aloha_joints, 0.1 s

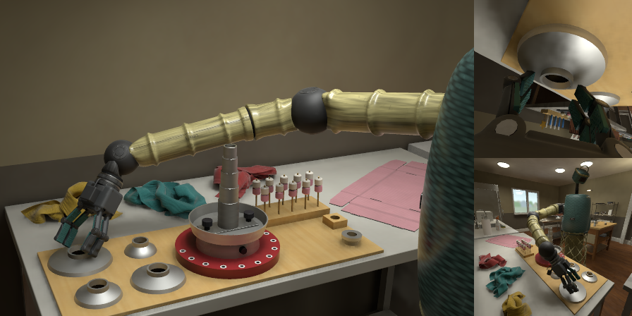R joints 82 13 81 57 129 50 -64, 930 162 58, -1 69 -72, -100 -1 1, 74. Torso joints 776. Base. Camera -53 1019 715, 51 -79 -33, -84 -55 3
[1.423, 0.224, 1.408, 0.998, 2.252, 0.875, -1.118, 0.66, 0.776, 0.000, 0.000, 0.000]

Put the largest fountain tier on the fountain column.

[1.422, 0.223, 1.408, 0.997, 2.253, 0.876, -1.119, 0.39, 0.776, 0.000, 0.000, 0.000]
